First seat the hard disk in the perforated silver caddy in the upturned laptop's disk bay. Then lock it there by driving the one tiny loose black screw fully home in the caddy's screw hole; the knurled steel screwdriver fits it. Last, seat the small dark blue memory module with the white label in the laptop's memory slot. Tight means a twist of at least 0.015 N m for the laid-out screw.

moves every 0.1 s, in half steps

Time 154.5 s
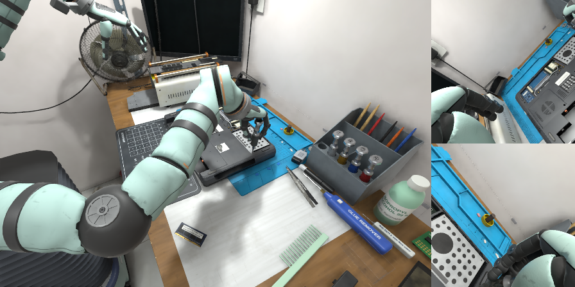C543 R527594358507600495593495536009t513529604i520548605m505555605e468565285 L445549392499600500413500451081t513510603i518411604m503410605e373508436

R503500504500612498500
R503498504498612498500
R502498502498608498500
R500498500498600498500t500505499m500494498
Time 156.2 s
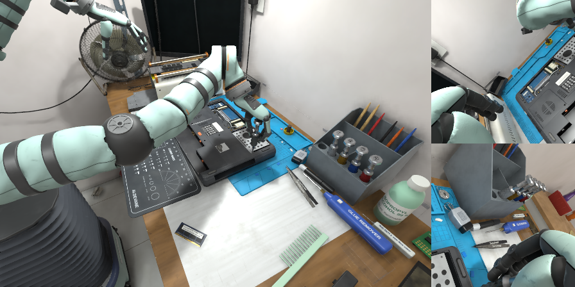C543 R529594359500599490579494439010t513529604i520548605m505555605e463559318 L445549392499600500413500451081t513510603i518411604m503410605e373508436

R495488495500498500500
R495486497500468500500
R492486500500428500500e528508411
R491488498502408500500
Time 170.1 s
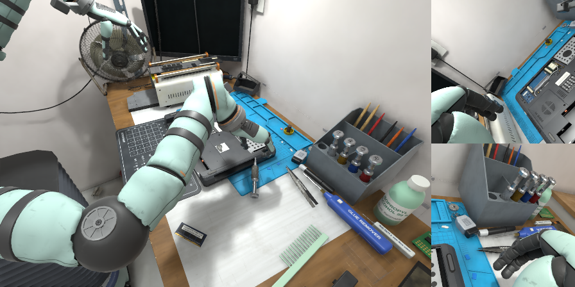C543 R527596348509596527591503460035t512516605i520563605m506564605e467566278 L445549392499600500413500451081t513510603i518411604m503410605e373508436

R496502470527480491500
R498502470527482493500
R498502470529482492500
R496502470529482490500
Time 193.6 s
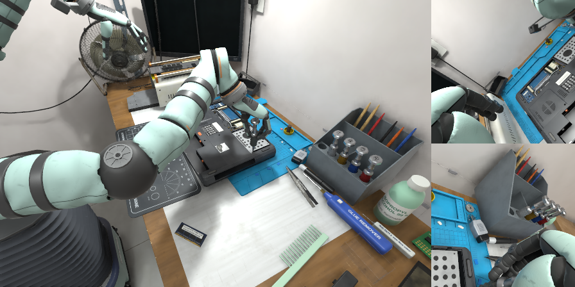C543 R527592359502600496594496465010t511529604i520548604m505554604e467561303 L445549393499600500413500451081t513510603i518411604m503410605e373508436

R498502498500504500500
hold
hold
Rt502513496i500499500m500491497
R498498498t502511497i500500501m500492497
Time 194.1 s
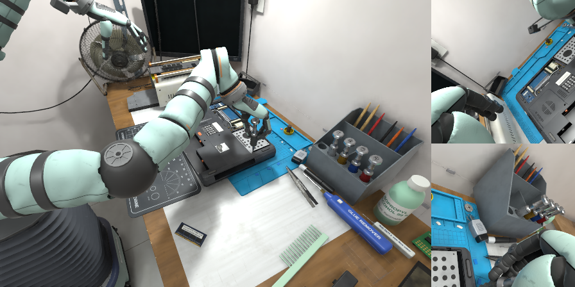C543 R527592359502600496594496465010t511529604i520548604m505554604e467561304 L445549392500600500413500451081t513510603i518411604m503410605e373508436

R498494498500504500500t502509497
R498492498500508500500t501508498
R496488499500516500500m499493498
R496484499500524500500t499507498i500500499
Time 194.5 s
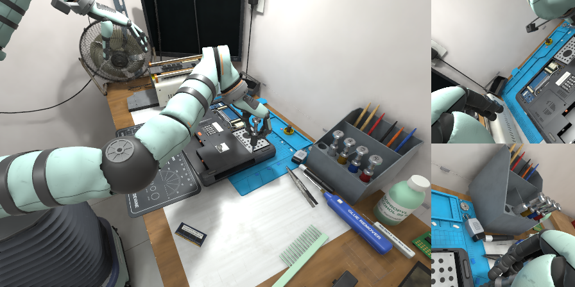C543 R528591359502600496591497458011t513528604i520549605m505554604e467560306 L445549392499600500413500451081t513510603i518411604m503410605e373508436

R496486499500528500500
R494488499500528500500t499507498m500493497
R496490499500522498500
R495494497500514498500
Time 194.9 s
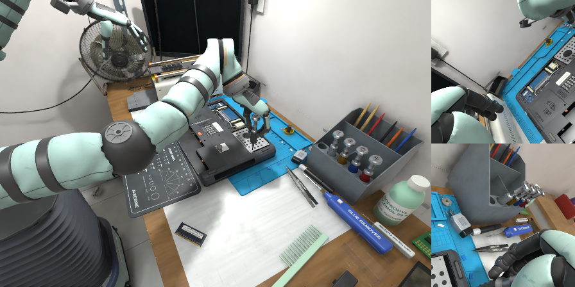C543 R528589359501600496581497441011t513528605i520550604m505554605e465558313 L445549392499600500413500451081t513510603i518411604m503410605e373508436

hold
R496496499500502500500t499507498m500494498
hold
hold
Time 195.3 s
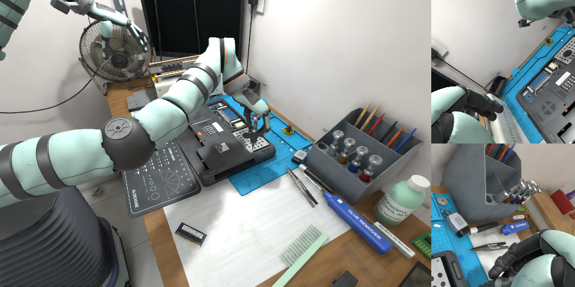C543 R528589359501600496579497439011t513528605i520550604m505554605e465558314 L445549392499600500413500451081t513510603i518411604m503410605e373508436

R501496494504502497500t499506498m500495498
R508496486509506492500
R514496479514510487500i500501500
R522496475519514482500
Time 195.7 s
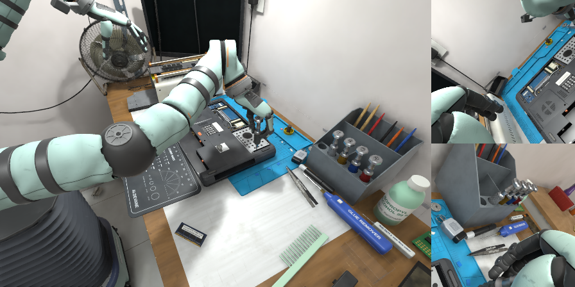C543 R530589357507600502576496435011t513528604i520550604m505554605e466558310 L445549392499600500413500451081t513510603i518411604m503410605e373508436

R527496470522516479500
R529498470524516479500t499505498e508506460
R531498470526518479500i499499500e507506462
R529498472524518479500e504510467
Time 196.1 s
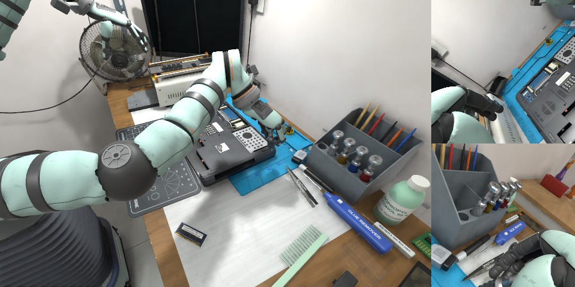C543 R538589351524595518566498425012t513528604i520551604m505554605e468560300 L445549392499600500413500451081t513510603i518411604m503410605e373508436

R524506475521514480500
R517516480515510485500
R508528490509506492500
R503536495505504495500
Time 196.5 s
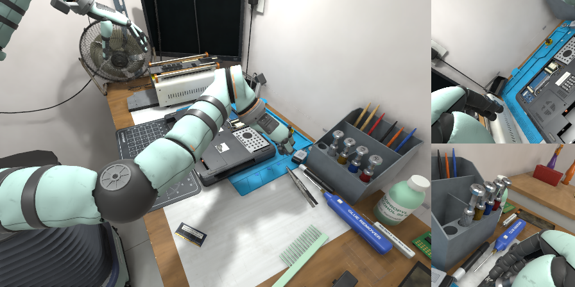C543 R543593347536589527560500420012t512528604i519550605m505554605e468563295 L445549392499600500413500451081t513510603i518411604m503410605e373508436

R498536498
R496530499500500500500
R496520499
R496508501
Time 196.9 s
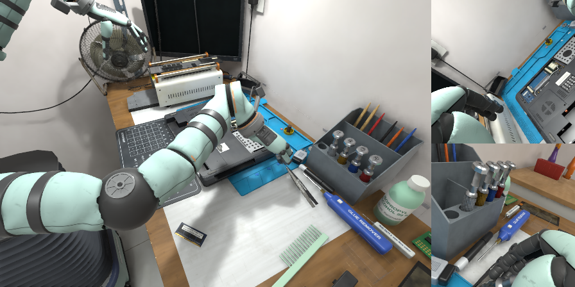C543 R544601347537589527559500419012t512528604i519550605m505554605e468567294 L445549392499600500413500451081t513510603i518411604m503410605e373508436

R496502501
R496498499
hold
hold
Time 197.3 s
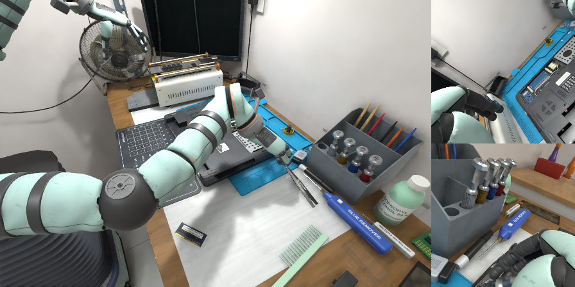C543 R544602347537589527559500419012t512528604i519550605m505554605e468568294 L445549392499600500413500451081t513510603i518411604m503410605e373508436

hold
hold
R498496500
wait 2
R491502498
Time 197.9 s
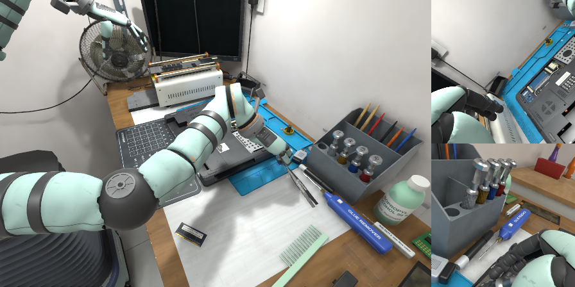C543 R544602347537589527559500419012t512528604i519550605m505554605e468567294 L445549392499600500413500451081t513510603i518411604m503410605e373508436

R486508492
R486510490
R486510490
R486510492
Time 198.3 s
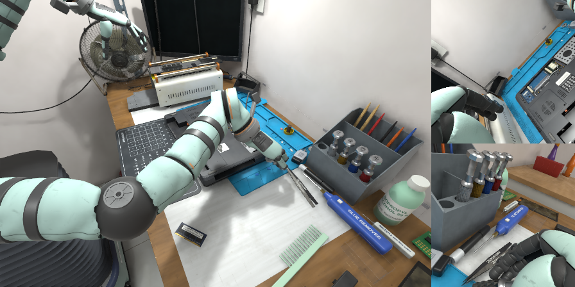C543 R541604345537589527559500419012t512528604i519550605m505554605e468569291 L445549392499600500413500451081t513510603i518411604m503410605e373508436

R488512492
R488512492
R488510492
R489512494
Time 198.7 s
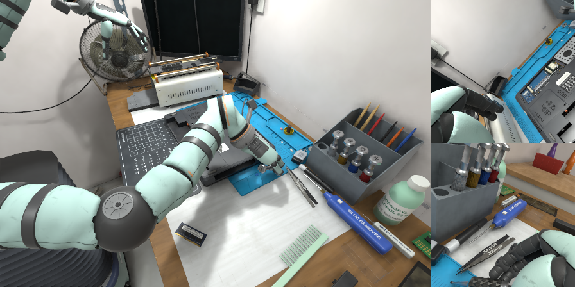C543 R539607344537589527559500419012t512528604i519550605m505554605e468571288 L445549392499600500413500451081t513510603i518411604m503410605e373508436

R489512494
R491514496
R493514495t500504500m500496499
R493506497
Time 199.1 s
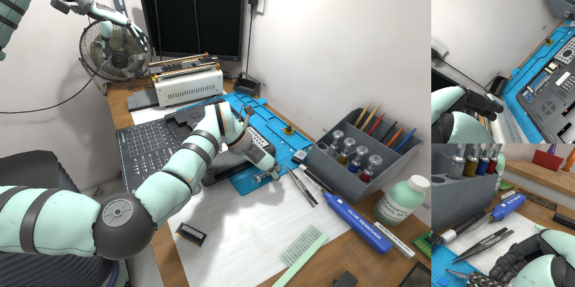C543 R538611343537589527559500419013t512527604i519551605m505554605e467573286 L445549392499600500413500451081t513510603i518411604m503410605e373508436

Ri500499500
Rm500497499
hold
Rt501507498m500496498
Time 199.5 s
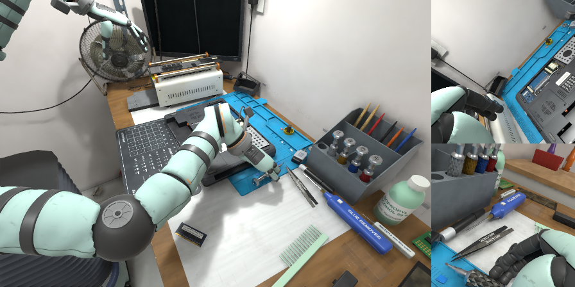C543 R537612343537589527559500419013t512526605i520551605m505554605e467573286 L445549392499600500413500451081t513510603i518411604m503410605e373508436

R498498500t502513496i500496499m500493497
R498502500t502519492i499492497m499490495
R498504500t502519493
R498504500t502514496i499494498m500492497
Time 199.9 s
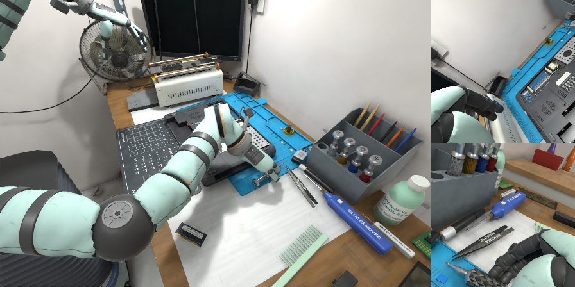C543 R537612343537589527559500419011t512528604i520550604m505553605e467573286 L445549392500600500413500451081t513510603i518411604m503410605e373508436

Rt500505499i500498499m501497499
Rt500499500i500501500m501501500
Rt500499500i500502500m500502500
Rt500498500i500503501m500503500
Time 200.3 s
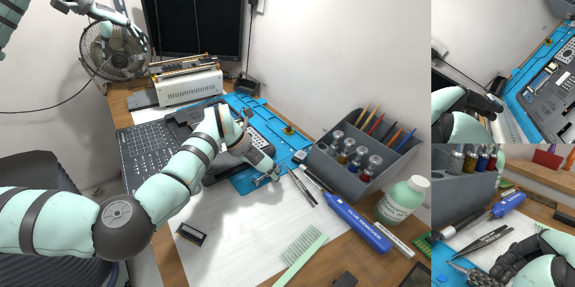C543 R537612343537589527559500419015t512526605i520552604m506555605e467573286 L445549392499600500413500451081t513510603i518411604m503410605e373508436

Rt500498500i500503500m500503500
Rt500494499i500506500m500506500
Rt500491499i500510500m500510500
Rt500493500i500507501m499511501
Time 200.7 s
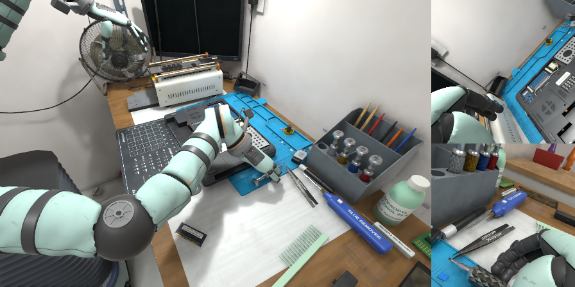C543 R537613343537589527559500419025t512521604i520559605m506559604e467573286 L445549392499600500413500451081t513510603i518411604m503410605e373508436

Ri500503500m499510501
R498492498m500500501
R496464499i500499500m500496500e503480506
R496434501
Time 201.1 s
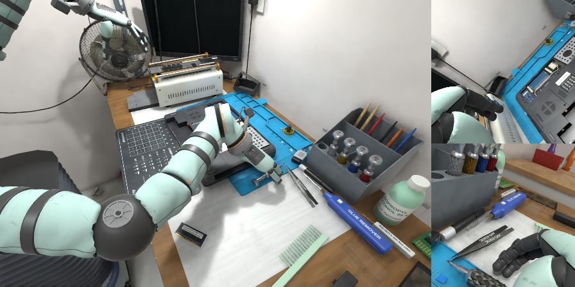C543 R538610343537589527559500419034t512516605i520562605m505564606e468572286 L445549392499600500413500451081t513510603i518411604m503410605e373508436

R496422501t501501500
R496430501
R498456498
hold
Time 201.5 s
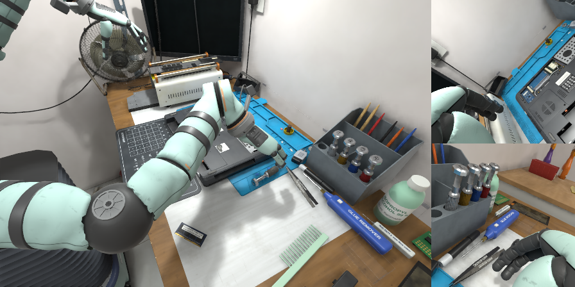C543 R537597343537589527559500419032t513517605i520561605m505562605e468566286 L445549392499600500413500451081t513510603i518411604m503410605e373508436

hold
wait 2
Rt500497500i499504501m500496498
Rt500489501i498513501m499486489
Rt500479500i495522500m499475473
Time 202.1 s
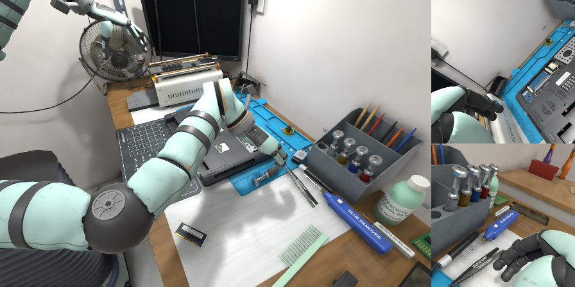C543 R537597343537589527559500419035t513514605i519566606m505557602e468566286 L445549392499600500413500451081t513510603i518411604m503410605e373508436

Rt500476499i494523498m500480465
Rt500482498i495515497m501489470
Rm501498486
Rm501499494
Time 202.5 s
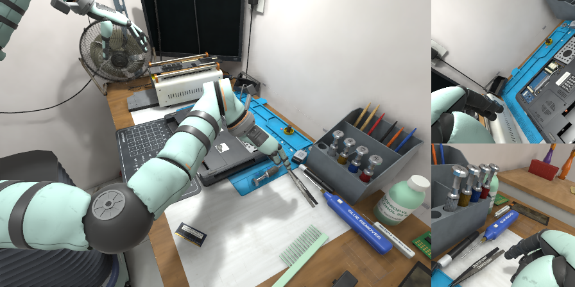C543 R537597343537589527559500419059t513490604i514588604m505537566e468566286 L445549392499600500413500451081t513510603i518411604m503410605e373508436

Rm500500497
R496496499500498500500t500502500i499493501m500500497
R489496494500490500500t500507501i499487495
R481496485500478500500t500510498i500484489
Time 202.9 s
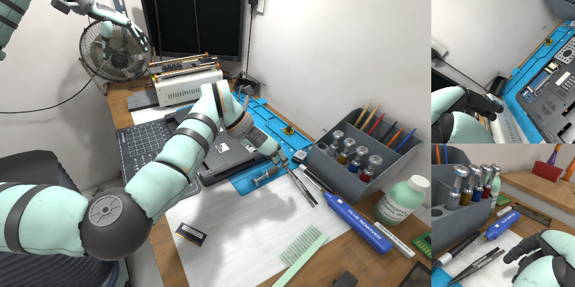C543 R536597342535589529564500423050t513494604i512577603m505537563e468566284 L445549392499600500413499451081t513510603i518411604m503410605e373508436

R470498473500460500500t500513493i500488487
R460500463500444500500t500513487i501492491
R453500458500434500500t500510488i500497496
R449500457498430502500t500505497i500499499
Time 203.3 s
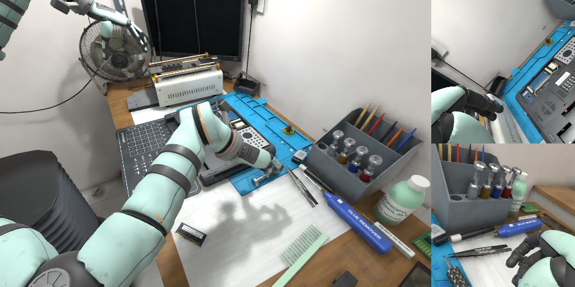C543 R527598334520589541590499457030t513509592i513567591m505536563e463565263 L445549392499600500413500451081t513510603i518411604m503410605e373508436

R449500457498430502500t500505501i501493499m500500498e455468403
R449500457500430502500t500503498i500499500m500500499
R449500457500428502500t500505497i501495499
R451498459500428502500t500511495i501491497m500500498
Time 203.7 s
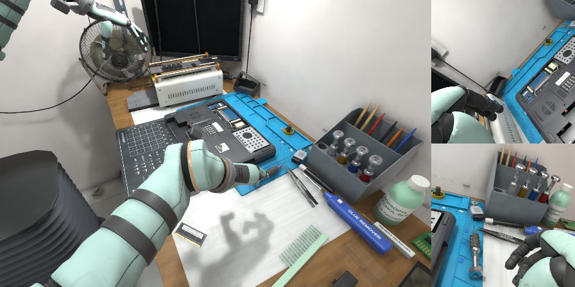C543 R515599325496590544600500509023t513514591i514563590m505536561e452556243 L445549392499600500413500451081t513510603i518411604m503410605e373508436

R451498459500428502500t500499499i500502501m500500501
R451498459500430500500
R452498460502430500500i499507502
R452498460500430502500
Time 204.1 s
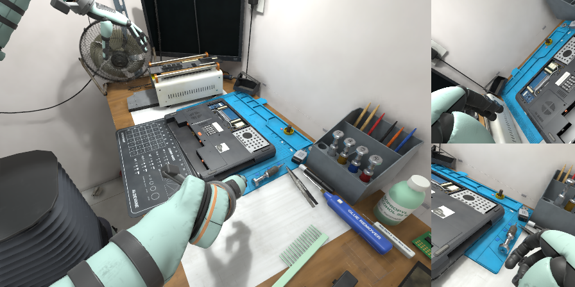C543 R504599316475590535581500558026t513513591i513566592m505536562e444550235 L445549392499600500413500451081t513510603i518411604m503410605e373508436

R452500460500432502500
R452504462502436502500
R452516464502450502500
R455530468500468502500
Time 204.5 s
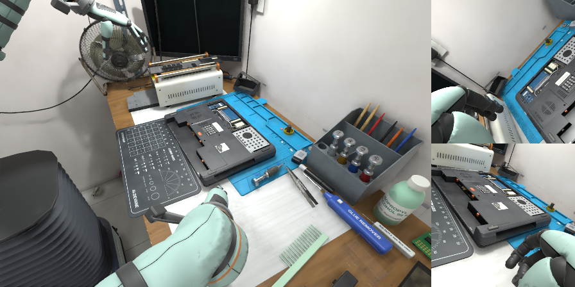C543 R494603307463590523551499586026t513512591i513566592m505536562e442551233 L445549392499600500413499451081t513510603i518411604m503410605e373508436

R460540471498482500500
R466544472
R473534479
R481520487500500502500
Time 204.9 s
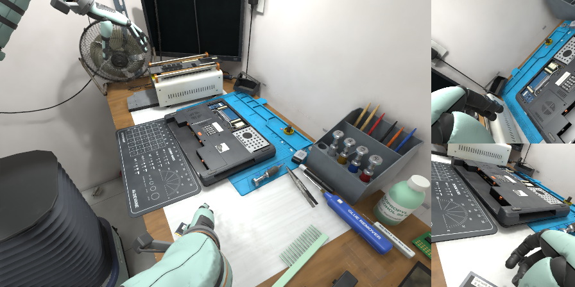C543 R487612302461590520546500589026t513512591i513566592m505536562e440548231 L445549392499600500413500451081t513510603i518411604m503410605e373508436

R489508494
hold
hold
hold
hold
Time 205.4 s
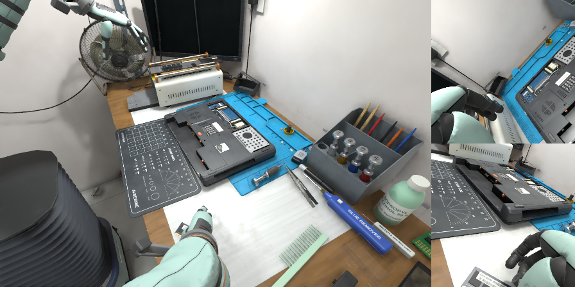C543 R487612302461590520546500589026t513512591i513566592m505536562e439548231 L445549392499600500413500451081t513510603i518411604m503410605e373508436

Re501524496
Re498534492
Re498540492
Re496552491
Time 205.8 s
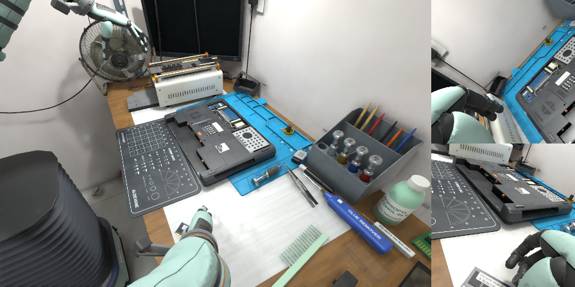C543 R487613302461590520546500589026t513512591i513566592m505536562e439553230 L445549392499600500413500451081t513510603i518411604m503410605e373509436

Re493560487
Re499548496
hold
hold
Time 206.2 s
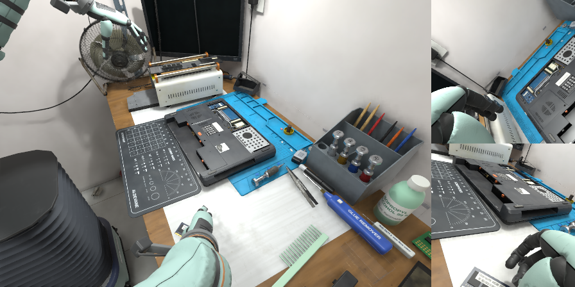C543 R487612302461590520546500589026t513512591i513566592m505536562e437561228 L445549392499600500413500451081t513510603i518411604m503410605e373508436

hold
hold
R497512507500500498500
R496526511
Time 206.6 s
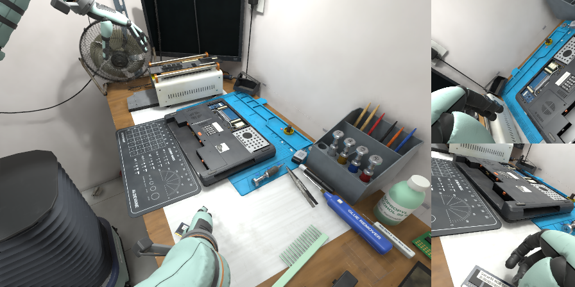C543 R487615303461590520546500589026t513512591i513566592m505536562e438562228 L445549392499600500413500451081t513510603i518411604m503410605e373508436

R495524507
R494516503
R496506501
hold
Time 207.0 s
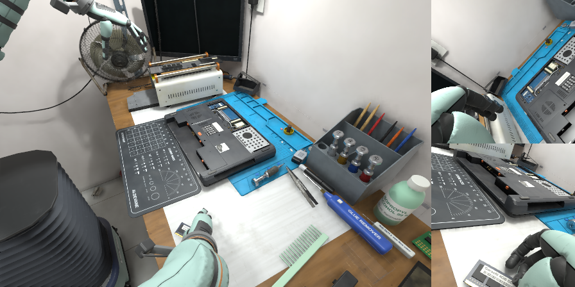C543 R487618303461590520546500589026t514512590i513566591m505536562e438565228 L445549392500600500413500451081t513510603i518411604m503410605e373508436

hold
hold
R496500499t500505500i500495500
R496498499
hold
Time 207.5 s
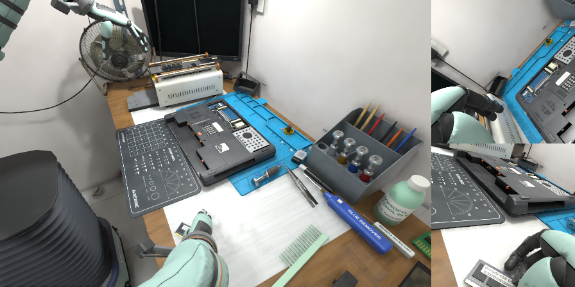C543 R487618303461590520546500589021t514516590i514562591m505536562e438565228 L445549392499600500413499451081t513510603i518411604m503410605e373508436

Ri501495500
Ri501495500
Rt500502500
Rt500503500i500496500
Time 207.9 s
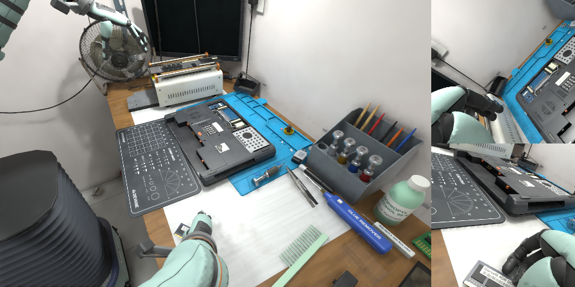C543 R486618303461590520546500589016t514518590i514557591m505536562e438565228 L445549392499600500413500451081t513510603i518411604m503410605e373508436

Rt500504500i500496500
Rt499500500i500499500
Rt500502499i501498499m500500498
Rm500500497
R498494500t500503499i500497499
R498490500m500500497
R496480501
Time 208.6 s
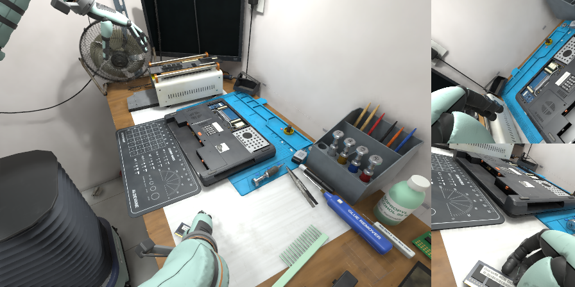C543 R487618303461590520546500589015t514519591i514557592m505537559e438565228 L445549392499600500413500451081t513510603i518411604m503410605e373508436

R496472501m500500498
R500462510
R502454522
R506450540
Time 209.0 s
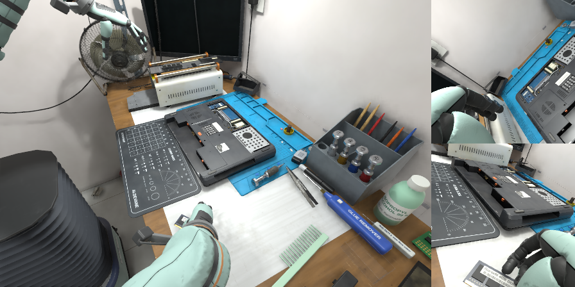C543 R487610306461590520546500589015t514519591i514557592m505537557e439561229 L445549392499600500413500451081t513510603i518411604m503410605e373508436

R511448557502502500500
R516456570502506498500
R517468578502510498500
R519482588504516497500
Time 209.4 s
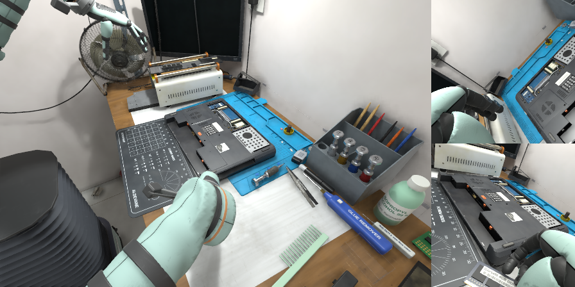C543 R491602321463590522550500587015t514519591i514557592m505537557e447564237 L445549392499600500413500451081t513510603i518411604m503410605e373508436

R520492594505520495500
R521494598505522495500
R521496600505524495500
R521498600505524495500t499501499
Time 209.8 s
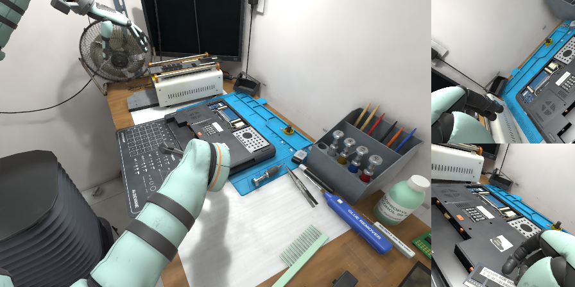C543 R497601342469590530563496578015t514520591i514557592m505537557e456570250 L445549392499600500413500451081t513510603i518411604m503410605e373508436

R521496598505524493500
R521496598505524493500i501496498m500500499
R521498598505524495500
R521498598505524495500
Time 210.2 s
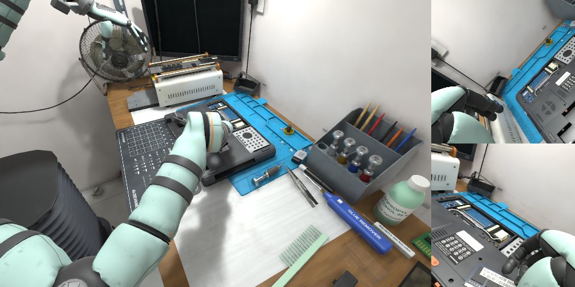C543 R503601364477590537575492566015t514519591i514557591m505537557e463574267 L445549392499600500413500451081t513510603i518411604m503410605e373508436

R521498600505522493500
R521498600505522493500
R521500598505524495500
R520502592505520495500
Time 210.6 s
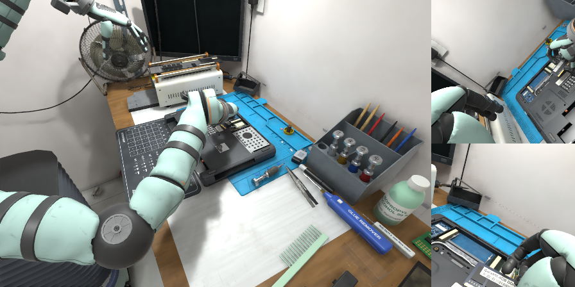C543 R509601387486589543585488552015t514519591i515557591m505537556e466577287 L445549392499600500413500451081t513510603i518411604m503410605e373508436

R519504586503514495500
R515508579
R513510567502504498500
R511508547
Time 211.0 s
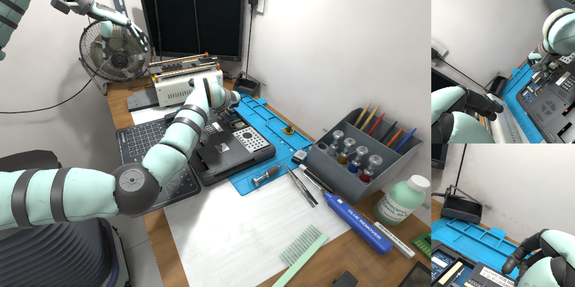C543 R513602404490589545587486547015t514519591i515557591m505537556e465576307 L445549392499600500413500451081t513510603i518411604m503410605e373508436

R506506529
R502502512
hold
R498498498
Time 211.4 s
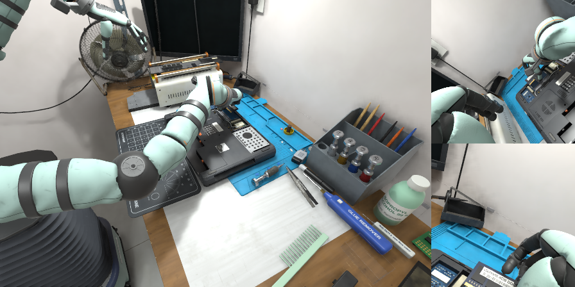C543 R514603409491589545588485546015t514519591i515557591m505537556e463576312 L445549392499600500413500451081t513510603i518411604m503410605e373508436

hold
R498500498
R498512498502498508500
R498522498505496515500
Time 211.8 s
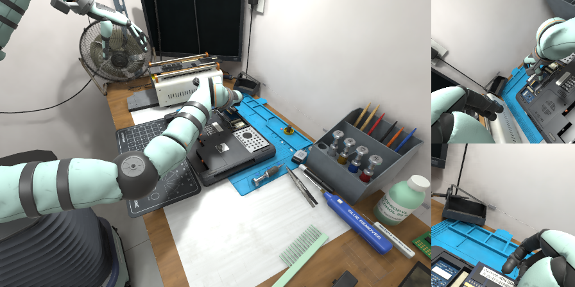C543 R514605409487588546588489547015t514519591i515557591m505537556e463576312 L445549392499600500413500451081t513510603i518411604m503410605e373508436

R498520498504498511500
R497514496
R497510496
R498508498
